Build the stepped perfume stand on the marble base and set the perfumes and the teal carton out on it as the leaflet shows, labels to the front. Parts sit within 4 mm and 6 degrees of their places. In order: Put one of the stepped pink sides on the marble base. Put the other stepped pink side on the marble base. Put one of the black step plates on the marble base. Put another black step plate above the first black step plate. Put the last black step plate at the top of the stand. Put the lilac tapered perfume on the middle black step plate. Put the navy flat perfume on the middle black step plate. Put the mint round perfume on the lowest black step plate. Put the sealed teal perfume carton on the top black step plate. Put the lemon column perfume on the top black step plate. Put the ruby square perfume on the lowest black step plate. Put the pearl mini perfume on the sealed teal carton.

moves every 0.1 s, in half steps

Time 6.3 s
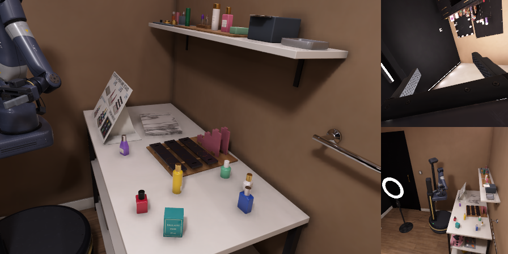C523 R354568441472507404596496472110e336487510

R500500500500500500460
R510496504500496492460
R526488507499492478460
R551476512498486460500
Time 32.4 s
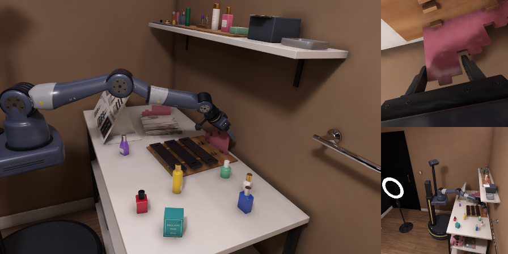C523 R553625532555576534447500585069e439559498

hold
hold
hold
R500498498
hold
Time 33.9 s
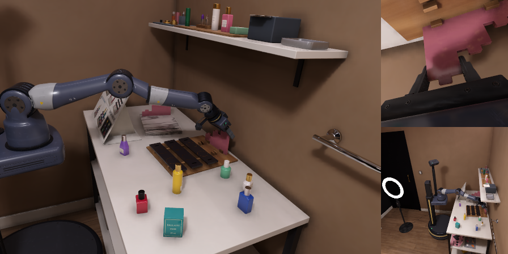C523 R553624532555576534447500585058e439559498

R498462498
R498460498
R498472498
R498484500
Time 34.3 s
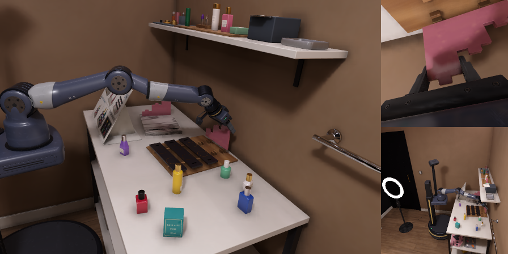C523 R553618531555576534447500585058e438556498

hold
hold
hold
R480496516502490500500
R461494533502478500500
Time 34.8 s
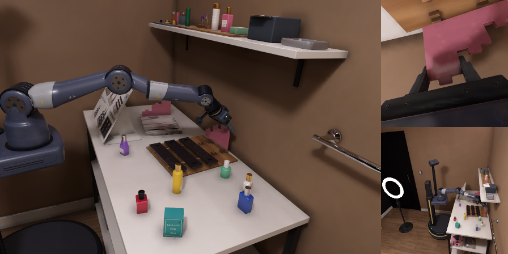C523 R552618533554576536445500583058e438554498

R435490558502462500500
R412490578502448502500
R398488591502442502500
R394488594502438500500
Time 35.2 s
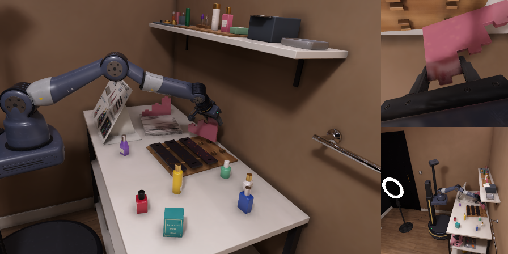C523 R535616548539575553420498560058e433542500

R391490594502436502500
R390490592504436501500
R390488592504436501500
R388488591503438504500
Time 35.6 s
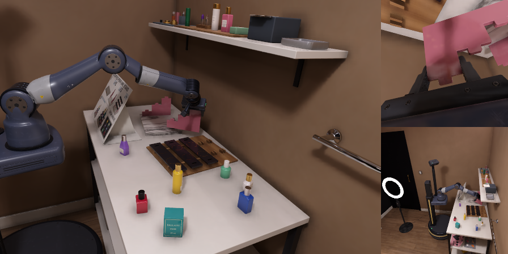C523 R512613568509574567402497517058e430538506

R391492586501438504500
R396494581502440502500
R414502566502456502500
R434508550500472502500
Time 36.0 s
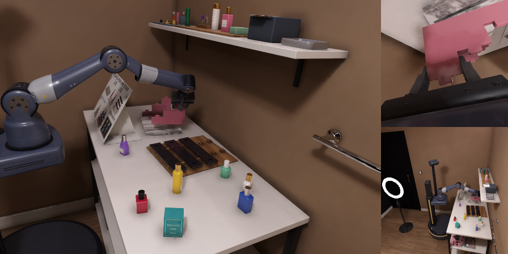C523 R491612585481573566403496477058e427540515

R455520532500484502500
R475526519
R489518508
R496504501
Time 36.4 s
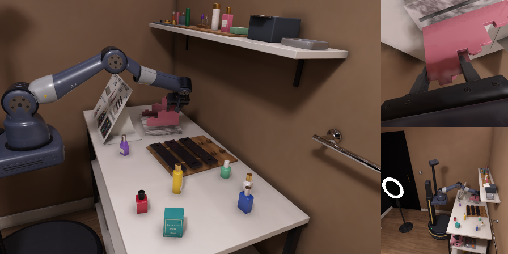C523 R484617590476572565405495470058e427541519

hold
hold
hold
R499502496
R501506494
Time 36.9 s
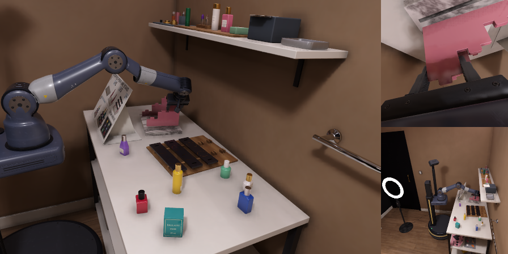C523 R484618590476572565405495470058e427541519

R501506492500500502500
R500506490
R500506490
R501506492502500500500
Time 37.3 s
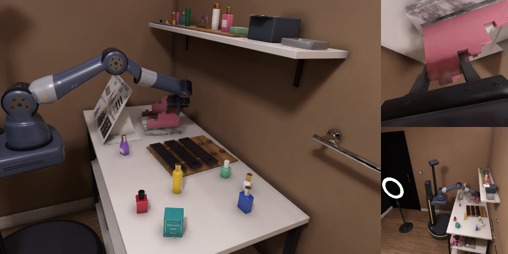C523 R485619588476572565405495470058e427542518

R499508496
R498508498
R498504498
R499502496
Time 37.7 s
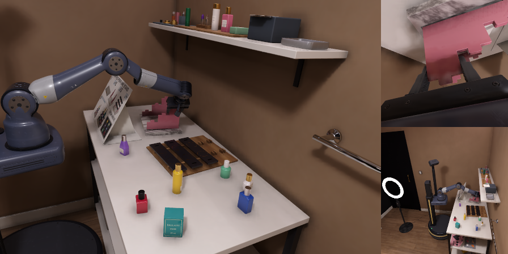C523 R485621588476572566405495470058e428543518

R501502494
R501504494
R502502498
R502498500
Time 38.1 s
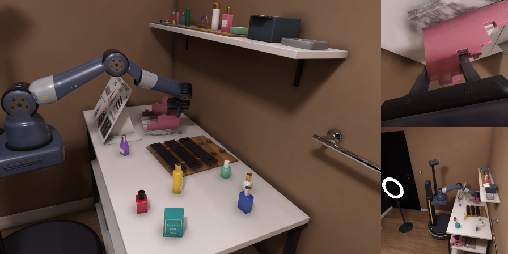C523 R485622588476571566405495470058e428544517

R498500502497500496500
R494502503497500494500
R492500503497500494500
R494502501497500496500
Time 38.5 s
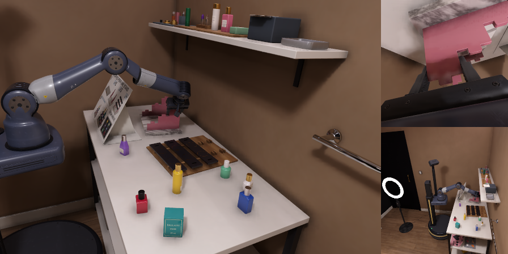C523 R485622588478574564404497471058e427542518

R494506501
R496508501
R498508498
R498506498
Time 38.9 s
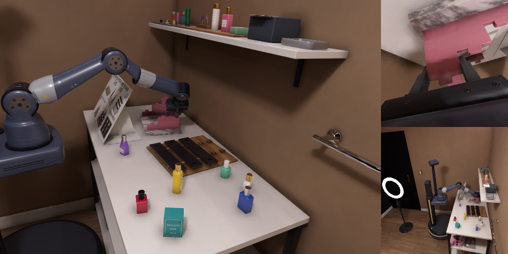C523 R484624588479574564404498471058e427542519

hold
hold
R500498498
hold
hold
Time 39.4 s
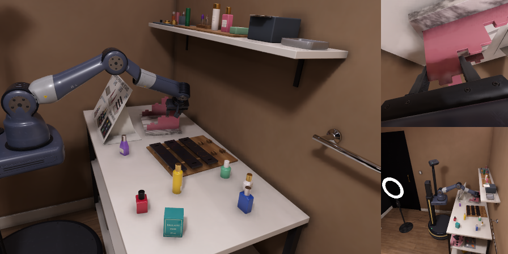C523 R484624588479574564404498470058e427542519

hold
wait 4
R498498498500500500511
hold
hold
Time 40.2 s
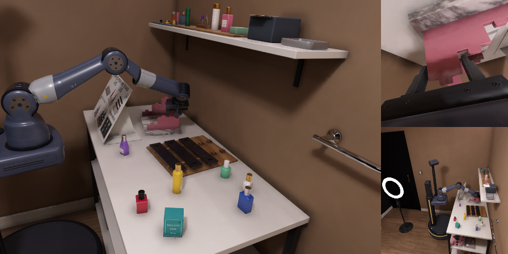C523 R484624588479574564404498470069e427542518

hold
hold
R501492492
R503484481
R507470468
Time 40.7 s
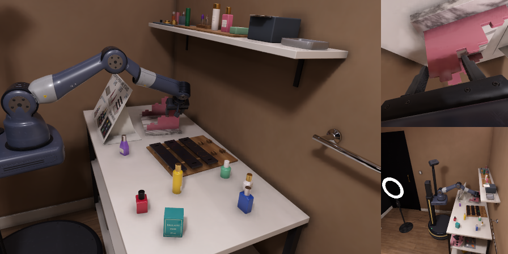C523 R485622586479574564404498470069e427541517

R509456460
R508456464
R507468472
R503482483
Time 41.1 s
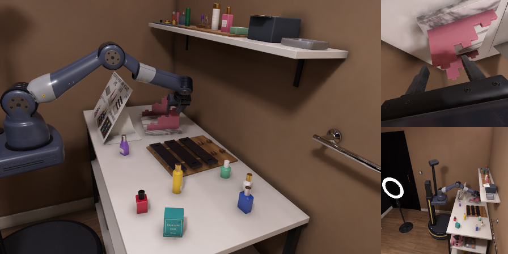C523 R487614579479574564404498471069e426536513

hold
hold
hold
R499500492501502492497
R499502482501504482500
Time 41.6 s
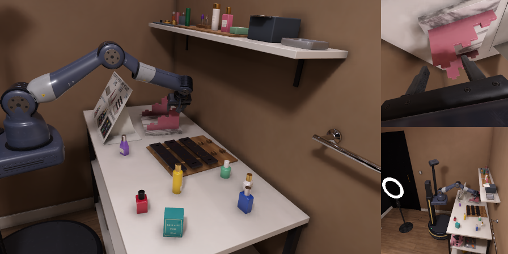C523 R487614578480574564404500471066e426534512

R500504467499508470500
R502510455495510458500
R503512437484512446500
R503516422471514440500
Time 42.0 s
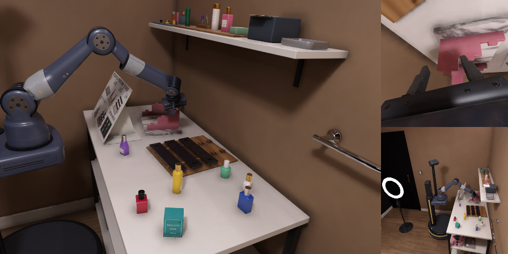C523 R488616569508579561407528476066e417520508

R499516411458512444500
R496516409451510454500
R497512423456508467500
R495510438460506481500
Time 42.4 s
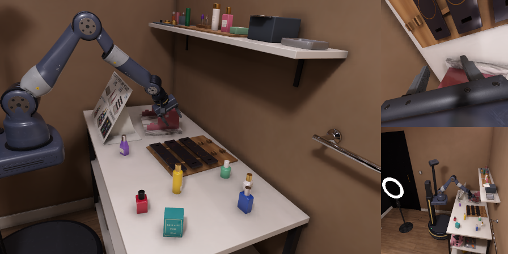C523 R487620551540585534419550469066e407510507

R496510444462504490500
R496510442461504495500
R490514421452504504500
R484518395442504516500
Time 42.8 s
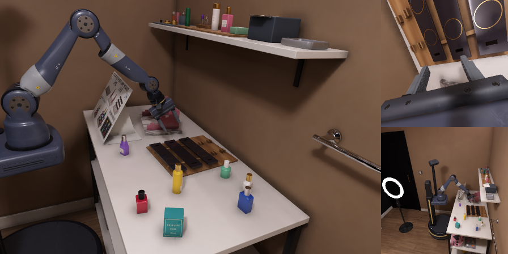C523 R486622537544590506420541456066e405508508

R479520380442502530500
R475520381452500541500
R478514408470500538500
R483510438484500527500
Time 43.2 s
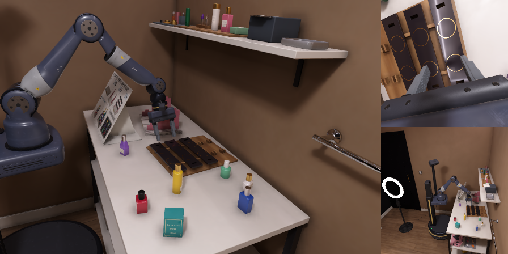C523 R482626515523594476416508447066e410512506

R491504469494500513500
hold
R500498498500500502500
hold
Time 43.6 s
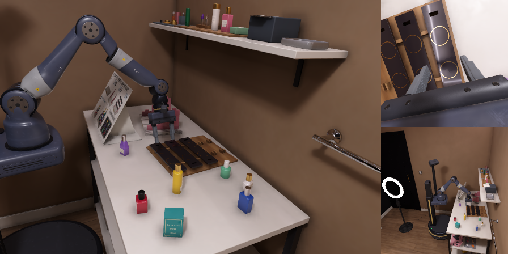C523 R481627510515595473415498447066e412513505

hold
R501518494
R504536489
R506544487500500498500
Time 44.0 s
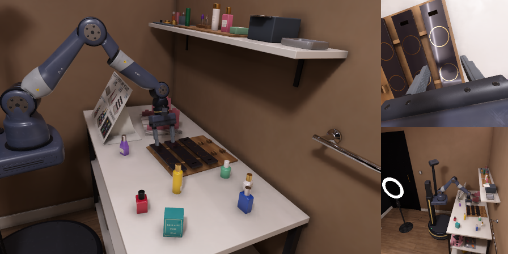C523 R481631509515595473415498447066e414515505

R508546486
R506546487
R506542487
R506534489
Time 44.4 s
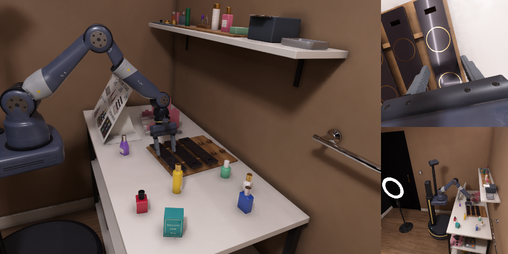C523 R483641506515595473415498447066e419521505

R505528491
R501516494
hold
hold
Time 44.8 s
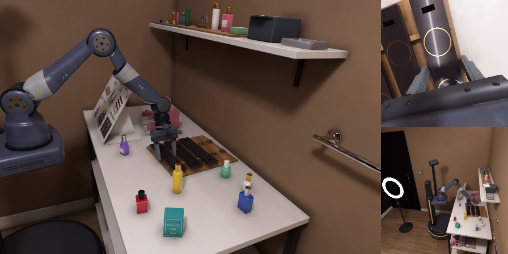C523 R483645505515595473415498447066e421523505

hold
R500500500500500500460
R500500500500500500460
R498498500500500500460
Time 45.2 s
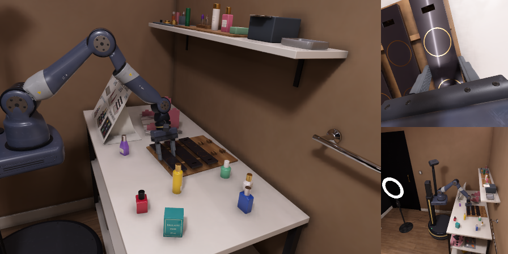C523 R483645505515595473415498447056e421523505

R498498498500500500490
R500494498500500500490
R500480498500500500490
R498464500
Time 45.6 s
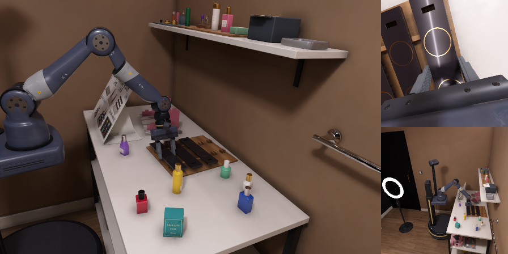C523 R484642505515595473416498447056e420522504

R496458499
R498460498
R500476498
hold
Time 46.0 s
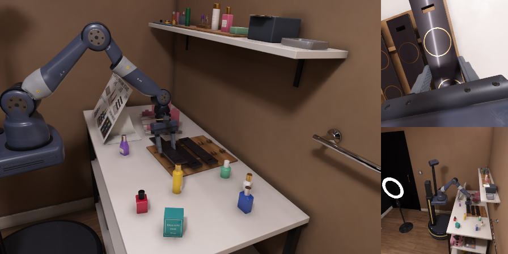C523 R483636505515595473415498447056e417518503

R498498500
hold
hold
hold
R497490507500488500500
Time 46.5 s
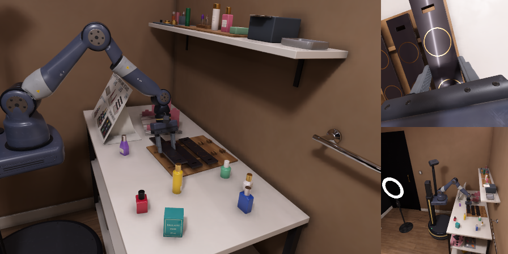C523 R483636505515595473415498447056e417518503

R493480516500472500500
R489466528500454500500
R486458537500438500500
R481454544500430500500
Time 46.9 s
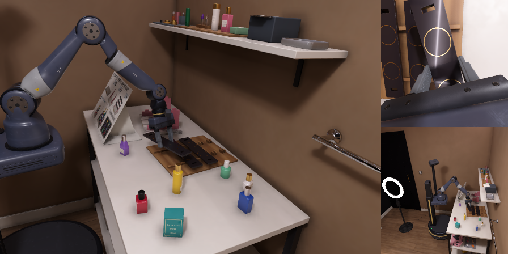C523 R482630511523595479438498422056e411512504

R480452546500428500500
R480452546500426500500
R478454549500426502500
R476456551500426502500
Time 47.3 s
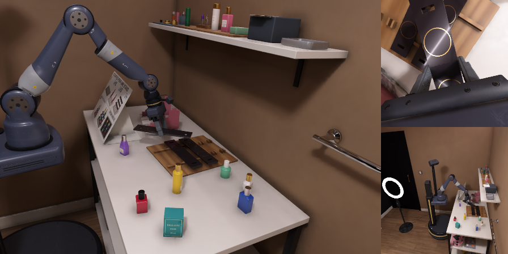C523 R477620521529595495488499401056e402504502

R477458553500426500500
R475462553500426500500
R473464553500426500500
R471468556500426502500
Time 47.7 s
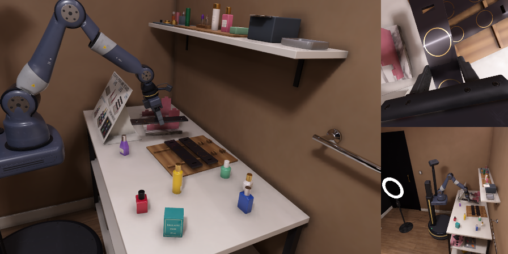C523 R472612533527596512542499409056e396500501

R470470558500424502500
R468476560500424500500
R468482560502424500500
R466488561500424500500
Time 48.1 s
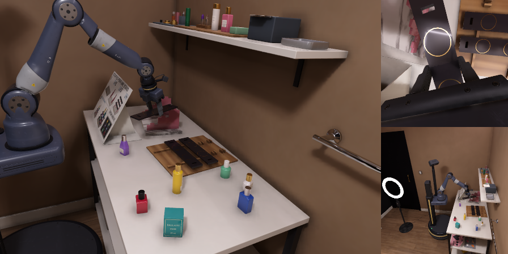C523 R465607546515596525584501446056e394499503

R466496559500426500500
R464502559500426500500
R466504561500424500500
R464508561500428500500
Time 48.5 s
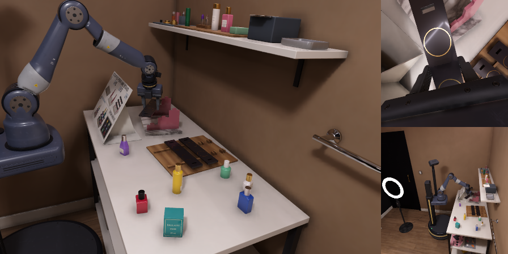C523 R458607560499596529600502500056e396502508

R462516563500438500500
R459530578500462500500
R455542591
R457552589
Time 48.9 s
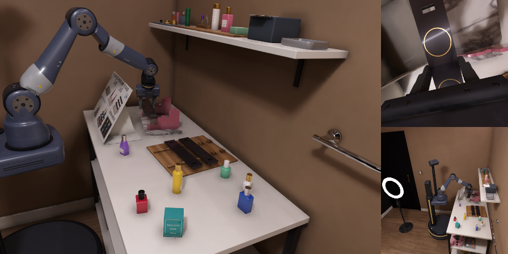C523 R449614576489596527595502530056e399508519

R461556580
R472554560
R483546542
R494538525
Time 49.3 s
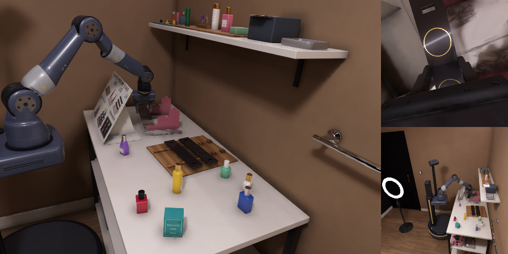C523 R443625590490596527596502529056e400515529

R500534512
R501520504502500500500
hold
hold
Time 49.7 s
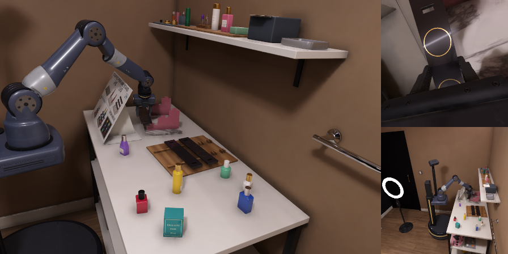C523 R443631592490596528596502529056e401518531

hold
hold
hold
R502498500
R505498503
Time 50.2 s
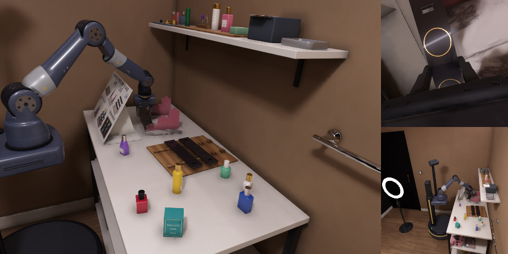C523 R443631592490596528596502529056e401518531

R505500505
R505502505
R505502507
R505500507
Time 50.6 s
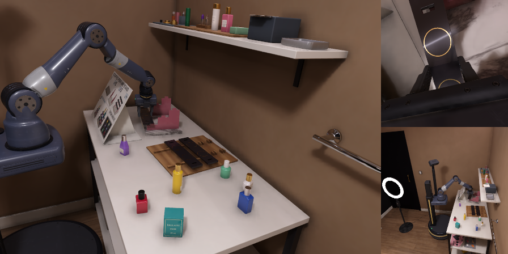C523 R445631594490596527596502529056e402520532

R505500507
R505500505
R505500507
R505500507
